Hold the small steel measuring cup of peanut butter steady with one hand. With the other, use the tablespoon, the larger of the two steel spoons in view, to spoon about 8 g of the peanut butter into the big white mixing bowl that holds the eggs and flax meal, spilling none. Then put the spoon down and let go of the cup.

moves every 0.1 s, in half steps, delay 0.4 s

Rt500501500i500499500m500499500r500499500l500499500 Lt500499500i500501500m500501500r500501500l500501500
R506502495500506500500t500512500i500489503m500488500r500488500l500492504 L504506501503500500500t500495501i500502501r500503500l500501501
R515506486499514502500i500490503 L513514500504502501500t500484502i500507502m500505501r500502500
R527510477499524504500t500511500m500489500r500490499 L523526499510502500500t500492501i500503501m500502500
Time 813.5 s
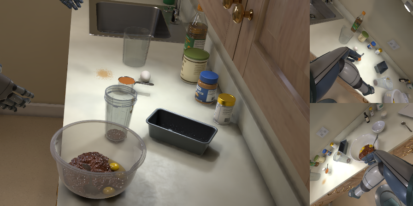C529 R435656530516544589579548462093t515490622i521603619m504605623r487605619l472601598e374690449 L448645675552536422436456437093t515510622i521397619m504395623r487394619l472398598e347682695

R534510471498530506500t500511500i500492502m500489500r500490499l501495502 L534538501516502502500t500484501i500507502m500505501
R537512470496534505500t500511500i500489501m500488500r500488500l501494502 L544552501520504503500t500509498i500497499m500499499
R540514470496536505500t500509500i500488501m500488500r500487500l500494502 L553560499524506501500
R540514470496536505500t500506500i500488500m500494500r500494500l500495502 L557566500527506500500
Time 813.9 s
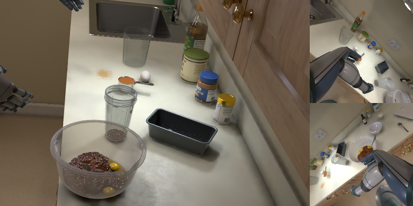C529 R437657527522544587575549456079t515501622i521594622m504594623r488594620l472594602e374690449 L450647675552538423435458436086t515500624i521401620m504398623r487397619l472399599e348682695

R538512469496536505500t500505500i500497500m500495500r500495500l500496502 L558568498527506500500m500499500
R538512469498536506500t500505500i500497500m500496500r500497500l500494502 L558568498526504502500
R541514468498538506500t500499500i500497500m500498500l500492502 L560568500528504503500
R541514468496536505500t501513497i499487499m500494499 L558566498529504501500
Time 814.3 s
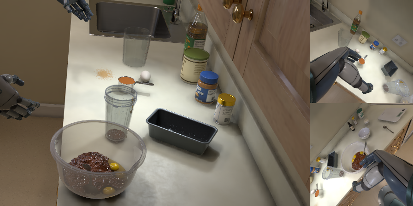C529 R446660520541547579560551439054t515512622i521582623m504581623r488580619l472588604e374687449 L460659675548550428433468433091t515505622i521400620m504398623r487397619l472400599e349680696

R540512470496536505500t500502500i500499500m500499500 L558566498527504500500
R540512470496536505500i500501500m500499500 L558568498527504500500
R541514471496536505500i500505500m500502500 L560568500526504502500
R544518468498536506500i500502500 L557564500524504501500
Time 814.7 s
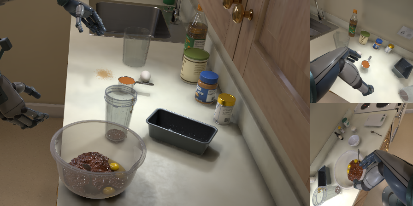C529 R456663513558550564540552424045t515516622i521576623m504577623r488577619l472580607e377683449 L473674675544565438431481430093t515507622i521399620m504397623r487397619l472400599e353675696

R547520467498536506500 L554556501522504501500
R547524467498536503500 L550550500517504500500e547478490
R549532464498536503500 L552546501516502499500e550486490
R547536463496530505500 L550542500513500500500
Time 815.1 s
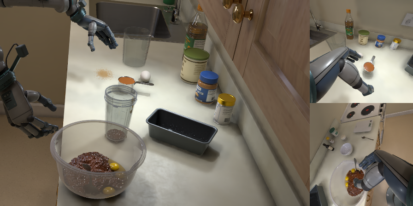C529 R465666506571553546516551416041t515519622i521575623m504575623r488577619l472578607e384678449 L485690675541577451428494431093t515507622i521399620m504397623r487397619l472400599e361668696

R546540465498524503500 L550538500513502500500
R539536471499520502500 L542532501510502500500
R528528479499514502500 L530524500507500500500
R514516488499508502500 L517512500
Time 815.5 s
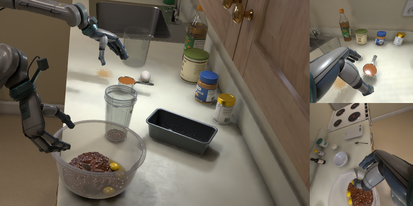C529 R476672497578556526492551414042t515519622i521576623m504576623r488577619l472578607e391675450 L497701676539583460426502433093t515507622i521399620m504397623r487397619l472400599e371663693

R504506495 L507504500501500498500
L500500500
hold
Rt500502500i500498500m500499500r500499500l500499500 Lt500498500i500499500m500501500r500501500l500501500
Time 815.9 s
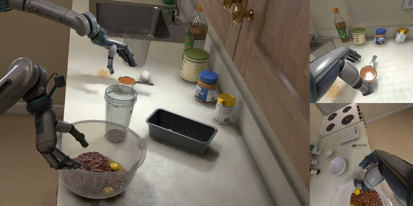C529 R484679491580558515480550415042t515519622i521576623m504576623r488577619l472578607e395674451 L505707676538586465425506434093t515507622i521399620m504397623r487397619l472400599e381660690

R504506501t500506500i500495500m500495500r500495500l500495501 L501508498t500497500i500502501m500504500r500504500l500503501
R509514504i500494500 L505520496t500497500l500502501
R514522508500498500500t500505500i500494500m500495500r500495500l500493500 L509532494i500503501m500502500r500502500
R517526510t500505500i500496500m500495500r500495500 L512538491l500502502
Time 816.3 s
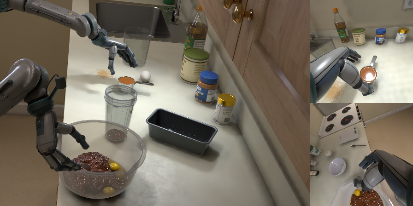C529 R484679491580558515479549416042t515519622i521576623m504576623r488577619l472578607e395674451 L505708676538585465425507434093t515507622i521399620m504397623r487397619l472400599e382660690

R513528512t500505499i500497500m500499500r500496500 L512540491l500501501
R506526512t502518494i500490498m500495499r500497500 L510536493
R503524512t501508497i500495499m500498499 L508532493l500499500
R503522510t499496501i500502500m500499500 L507526490
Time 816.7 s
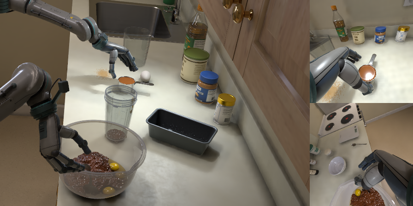C529 R486682492580558515480549415030t515525622i521569623m504570623r488571619l472571608e396674452 L506712675538585465425507434088t515504622i521401620m504401623r488401620l472402600e383660690

R502516507500498500500m500501501 L505520494
hold
L500502500
hold
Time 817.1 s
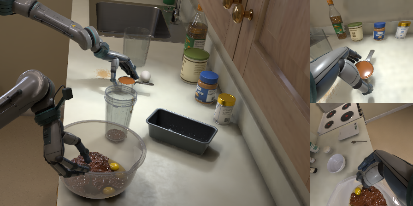C529 R488688495580558515480549415012t516537619i521562622m504566622r488568619l472569607e397675452 L508720673538585465425507434088t515504622i521401621m504401623r488400620l472403601e387661688

Rt500501500i500501500m500499500r500499500l500497500 Lt500498500i500501500m500501500r500501500l500501500
Rt500505500i500497500m500495500r500495500l500493500 Lt500487500i500511502m500512500r500512500l500509504
Rm500495500 Li500510502l500508503
Rt500505500m500495500r500495500l501496500 Lt500489500i500508502m500512500r500511500
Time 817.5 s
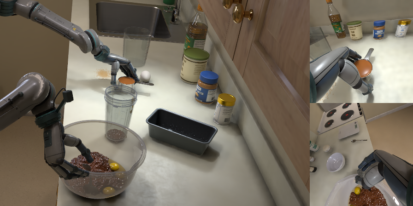C529 R488689495580558516481549415024t515528622i521567623m504567623r488567619l472569607e397675452 L509722672539585465425507434088t515504622i521401621m504401623r488400620l472402601e388662688

Rt500504500i500496500m500495500r500495500l501497500 Li500506501m500499500r500508500l500507502
Rt500504500m500495500r500495500 Lt500493500i500511501m500501500
Rt500503500i500496500m500495500r500495500l500497500 Lt501476497i499520500m500505499
Rt500503500i500497499m500495500r500495500l500497500 Lt503460490i499527498m500512499
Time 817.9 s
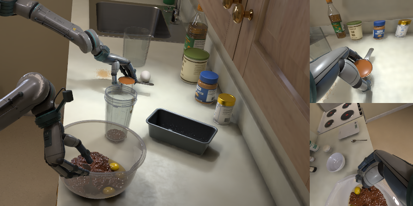C529 R488689495580558516481550415016t515532622i521565623m504563623r488563619l472563607e397675452 L509722672539585465425507434067t515493622i521410622m504411623r488411620l472410604e388662688

Rt500504500i500496499m500495500r500500499 Lt504459489i499527498m500510499
Rt500504500i500499500m500495500r500501499l500497500 Lt504456486i499530496m500512498r500505500l500505501
Rt500504500i500501500l500497500
Rt500499500m500499500l500497500 Lt504458486
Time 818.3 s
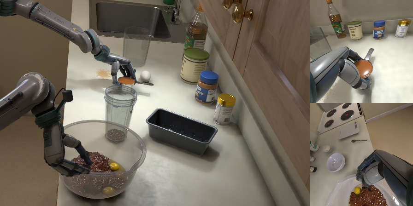C529 R488689495580558516481550415007t515537622i521560622m504557623r488558620l473560607e397675452 L509722672539585465425507434060t515490622i521414623m504415623r488417620l472416606e388662688

Ri500497499r500501500l500497499 Lt504461488i499527497m501510499
Ri500496499l500500499 Lt503467491i499523498m501508499
Rl500501500 Lt502473494i499519499m501505500
Ri500503501r500501500l500505501 Lt501480496i499516499m500504500
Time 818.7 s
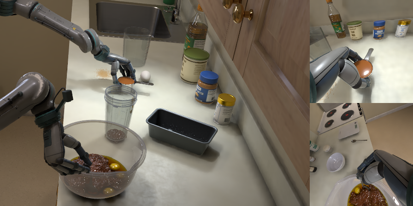C529 R488689495580558516481549415002t515539622i521559622m504553624r487559619l472556607e397675452 L509721672538585465425507434058t515489623i521416623m503417622r488422620l472420606e388662688

Ri500503501l500505501 Lt501486497i499513500m500502500
Ri500498500 Lt500490498i499511500m500501500
Rr500501500 Lt500493499i499510500
Ri500496499 Lt500492499
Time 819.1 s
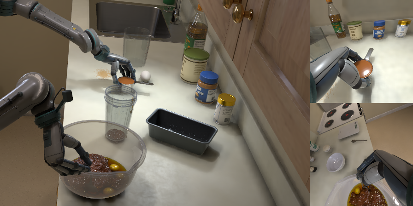C529 R488689495580558516481549415001t515538622i521556621m504553624r487559619l472557607e397675452 L509722672538585465425507434058t515489623i522415623m504416623r488422620l472421607e388662688

Rt500502499i501500500m500498499l500497500 Lt500487498i500513500m500503500
Rt502518492i500492497m500494497r500499500l500496500 Lt500485498
Rt505532482i499484493m501489494r500497499l500496499
Rt507539474i498479490m501486492r501495499l500497499
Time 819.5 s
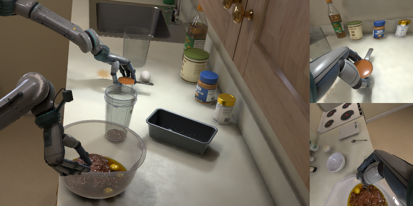C529 R488689495580558516481550415001t515538622i521555621m504553623r487561619l473561608e397675452 L509722672538585465425507434060t516490623i521415623m504415623r488422620l472421607e388662688

Rt506537476l500499500
Rt506537476i496479490m501483491l500502500
Ri497477489m500482491r500498499
Rl500501500
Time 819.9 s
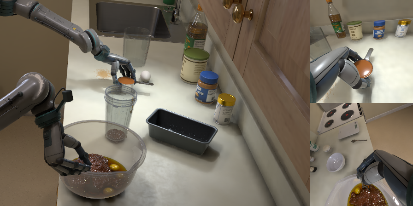C529 R488689495580558516481550415000t515542621i523553620m504552623r487559618l473557607e397675452 L509722672538585465425507434059t516490623i522415623m504416623r488422620l472421607e388662688

hold
Rm502482490l500501500
hold
Lt499486498i499512500m501502500
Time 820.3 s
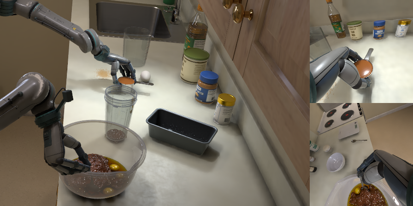C529 R488689495580558516481549415000t515543621i521554621m503553624r488555618l473558607e397675452 L509722672538585465425507434059t516490623i522415623m504416623r488422620l472421607e388662688

hold
Rm501481489l500502500
hold
R498498499 Lt499485497i499513500m500503499
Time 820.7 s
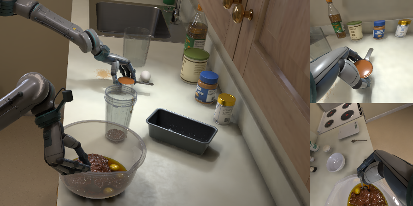C529 R488689495580558516481549415000t515543621i522553621m504552624r488555617l473559607e397675452 L509722672538585465425507434059t516490623i522415623m504416623r488422620l472421607e388662688

R499486492
R498470486t506536476m501481489l500501500
R498458489497496500500
R500454497493492500500 Lt500484497i500515500
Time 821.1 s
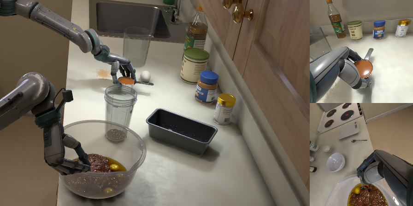C529 R488689495580558516481549415000t515543621i522553621m504552624r488555617l473561607e397675452 L509722672538585465425507434059t515490623i521415623m505416623r488422620l472421607e388662688

R508458519487482498500 Lt500483497m500504500
R513464540480474497500
R516468552477470498500 Lt500482497
R517470555478470496500
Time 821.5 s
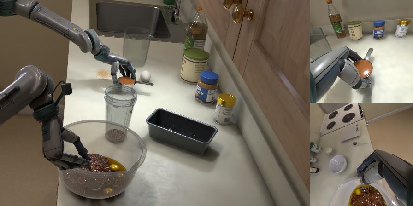C529 R487682493579559517483548414000t515543621i522553621m504552624r488555617l473562607e397674452 L509722672538585465425507434059t515489623i521415623m504416623r488422620l472421607e388662688

R515472554478470496500
R515472554477470498500
R516472552477470498500t506535477m502480488l500501500e531492515
R516472552480470497500
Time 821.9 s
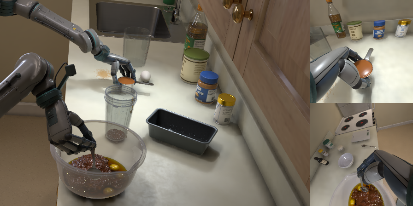C529 R490675502577560523500535406000t515543621i522553621m504552624r488555617l473562607e402672454 L509722672538585465425507434059t515489623i522415623m504416623r488422620l472421607e388662688

R513478542484476498500
R511482533487482498500
R506490519
R501496506498496499500
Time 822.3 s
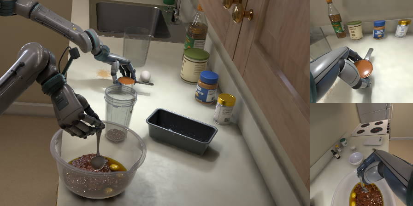C529 R493669514572563529523518404000t515543621i522553621m504552624r488555617l473563607e408669457 L509722672538585465425507434059t515489623i522415623m504416623r488422620l472421607e388662688

hold
hold
hold
hold
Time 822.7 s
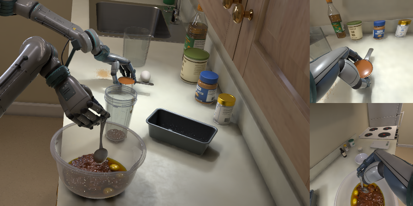C529 R494666520569565532533510406000t515543621i522554621m503552624r488555617l473563607e412667460 L509722672538585465425507434059t515489623i522415623m504416623r488422620l472421607e388662688

hold
hold
hold
hold
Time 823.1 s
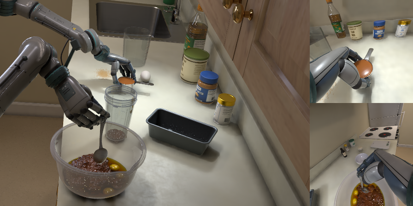C529 R494666520569565532534510406000t515543621i522554621m503552624r488555617l473563607e412667460 L509722672538585465425507434059t515489623i522415623m504416623r488422620l472421607e388662688

hold
hold
Rt506535478m502479487
hold
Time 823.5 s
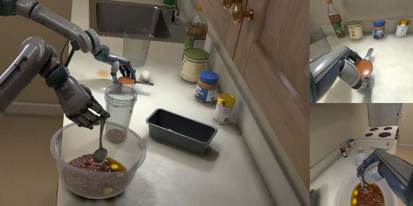C529 R494666520569565532534510406000t515543621i522554621m503552624r488555617l473563607e412667460 L509722672538585465425507434059t515489623i522415623m504416623r488422620l472421607e388662688

hold
hold
hold
hold
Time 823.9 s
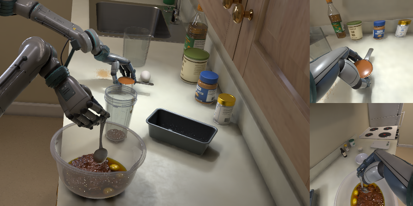C529 R494666520569565532534510406000t515542621i522553621m504552624r488555617l473563607e412667460 L509722672538585465425507434059t515489623i522415623m504416623r488422620l472421607e388662688

hold
hold
hold
hold
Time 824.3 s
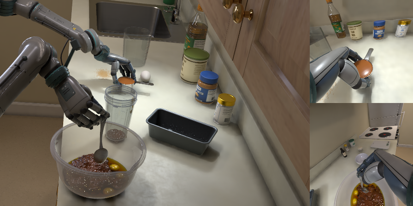C529 R494666519569565532534510406000t515542621i522553621m504552624r488555617l473563607e412667460 L509722672538585465425507434059t515489623i522415623m504416623r488422620l472421607e388662688

hold
hold
hold
hold
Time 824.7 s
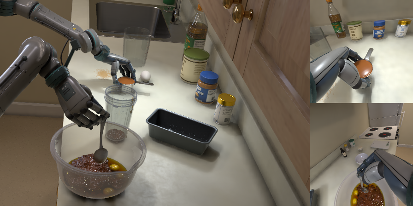C529 R494666520569565532534510406000t515542621i522553621m504552624r488555617l473563607e412667460 L509722672538585465425507434059t515489623i522415623m504416623r488422620l472421607e388662688

hold
hold
hold
hold
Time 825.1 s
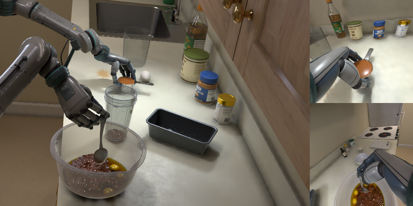C529 R494666520569565532534510406000t515542621i522553621m504552624r488555617l473563607e412667460 L509722672538585465425507434059t515489623i522415623m504416623r488422620l472421607e388662688

hold
hold
Rt505534478i498478489m502478486
hold
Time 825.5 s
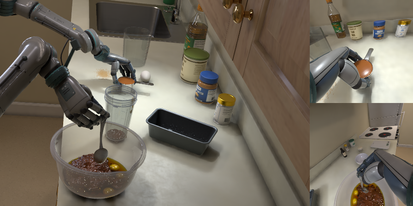C529 R494666520569565532534510406000t515542621i522553621m504552624r488555617l473563607e412667460 L509722672538585465425507434059t515489623i522415623m504416623r488422620l472421607e388662688

hold
hold
hold
hold
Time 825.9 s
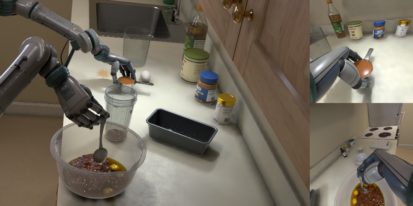C529 R494666520569565532534510406000t515542621i521553621m504551624r488555617l473563607e412667460 L509722672538585465425507434059t515489623i522415623m504416623r488422620l472421607e388662688

hold
hold
hold
hold
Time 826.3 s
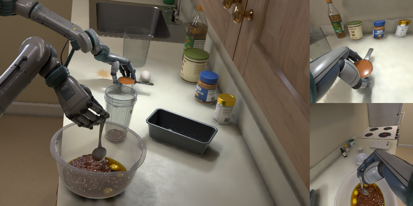C529 R494666520569565532534510406000t515542621i520554621m504551623r488555617l473563607e412667460 L509722672538585465425507434059t515489623i522415623m504416623r488422620l472421607e388662688

hold
hold
hold
hold
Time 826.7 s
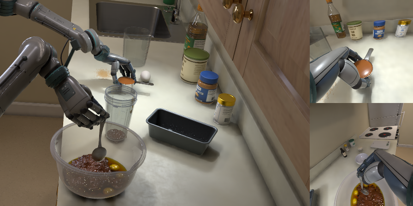C529 R494666520569565532534510406000t515542621i520554621m504551623r488555617l473563607e412667460 L509722672538585465425507434059t515489623i522415623m504416623r488422620l472421607e388662688

hold
hold
hold
hold
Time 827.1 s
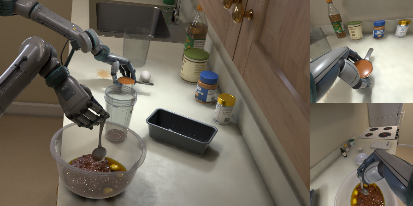C529 R494666520569565532534510406000t515542621i520554621m504551623r488555617l473563607e412667460 L509722672538585465425507434059t515489623i522415623m504416623r488422620l472421607e388662688

Rt505534479
hold
hold
hold
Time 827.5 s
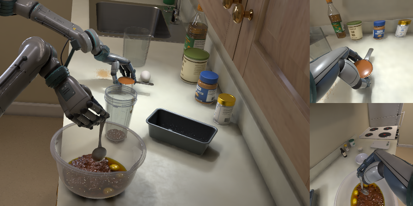C529 R494666520569565532534510406000t515542621i520554621m504551623r488555617l473563607e412667460 L509722672538585465425507434059t515489623i522415623m504416623r488422620l472421607e388662688

hold
hold
hold
hold
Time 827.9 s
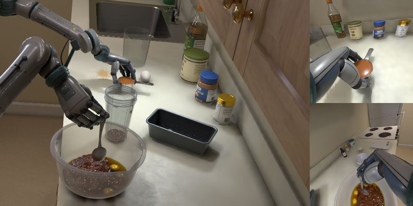C529 R494666520569565532534510406000t515542621i520553621m504551623r488555617l473563607e412667460 L509722672538585465425507434059t515489623i522415623m504416623r488422620l472421607e388662688

hold
hold
Rt504534479m503478485 Lt500483497i498516500m501504500
hold
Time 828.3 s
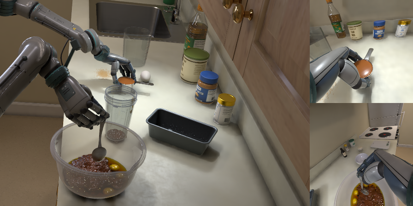C529 R494666520569565532534510406000t515542621i520553621m504551623r488555617l473563607e412667460 L509722672538585465425507434059t515489623i522415623m504416623r488422620l472421607e388662688

Lt500481496i499516499
Lt500479495i499518499m500505499
Lt500478495
Lt500481496i499516499m500504499
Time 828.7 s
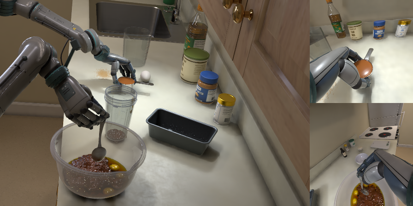C529 R494666520569565532534510406000t515542621i520553621m504551623r488555617l473563607e412667460 L509722672538585465425507434059t515489623i521415623m504416623r488422620l472421607e388662688

Lt500483497i499515500
Lt500484497m501503500
Lt500486497i500514500
Lt499485497
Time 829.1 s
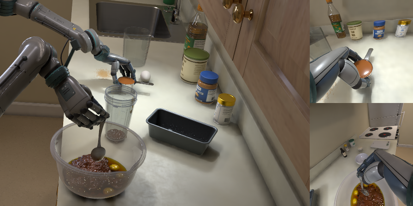C529 R494666520569565532534510406000t515542621i520553621m504550623r488555617l473563607e412667460 L509722672538585465425507434059t515489623i521415623m504416623r488422620l472421607e388662688

Lt500483497i500516500
hold
R502496507502500501500
R502488517506500502500 Lt500482496m500504499
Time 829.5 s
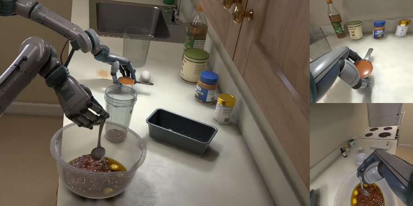C529 R494666520569565532534510406000t515542621i520553621m504550623r488555617l473563607e412667460 L509722672538585465425507434059t516489623i521415623m505415623r488422620l472421607e388662688

R506476532514500505500t503534480 Lt500480495i499518499m500505499
R509462552520500510500 Lt500479495
R511450566526498512500
R511442576530498513500 Lt500481496
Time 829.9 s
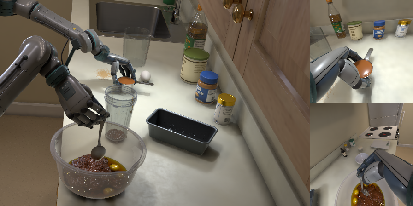C529 R494665520569565533534512407000t515542621i520553621m504550623r488555617l473563607e412667460 L509722672538585465425507434059t515489623i521415623m505415623r488422620l472421607e388662688

R512440578534498515500 Lt500482497i499516500m500504500
R515438581534498515500e548472563 Lt500484497i499515500
R514444582532498514500 Lt500485497i499514500m500503500
R513452587533500512500 Lt500484497i499515500
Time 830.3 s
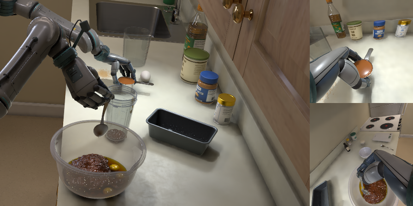C529 R496656532564563544533529410000t515542622i520553621m504550623r488555617l473563607e420661466 L509722672538585465425507434059t515489623i521415623m505416623r488422620l472421607e388662688

R508468593530504510500 Lt500483497i500516500m500504500
R505496598525510506500
R502520598522516504500 Lt500481496i499517499
R502538598519518502500e536522566 Lm500505499
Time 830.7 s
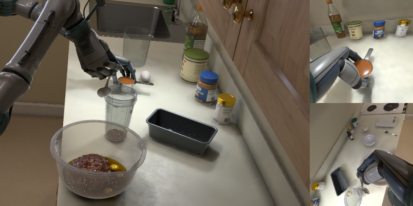C529 R498643551556557560529554421000t515542622i520553621m504550623r488555617l473563607e430654480 L509722672538585465425507434059t515489623i521414623m505415623r488422620l472421607e388662688

R500546597516520499500e533526567
R498548593514520501500e527522567 Lt500483496m500504499
R497546595514520501500e522522571 Lt499485497i500514500m500503500
R499548596514518501500 Lt499487498i500512500m500502500
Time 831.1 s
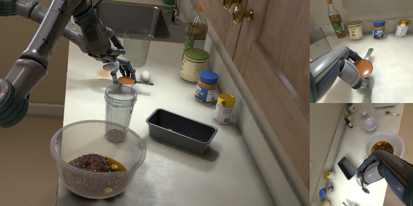C529 R499643572559549564519569430000t515542622i520553620m504550623r488555617l473563607e438652495 L509722672538585465425507434059t515489623i521415623m505416623r488422620l472421607e388662688

R499548592513518500500 Lt499489498
R499552592512518501500
R500552587510516500500
R500552580507514500500
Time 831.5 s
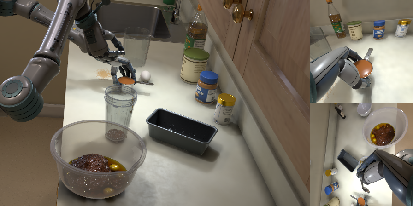C529 R499653593568543560508577436000t515541622i520553620m504550623r488555617l473563607e444657510 L509722672538585465425507434059t515489623i521415623m505415623r488422620l472421607e388662688

R502552571503512500500
R503554567500510500500
R502556564500508500500
R503556560498506499500e486530562
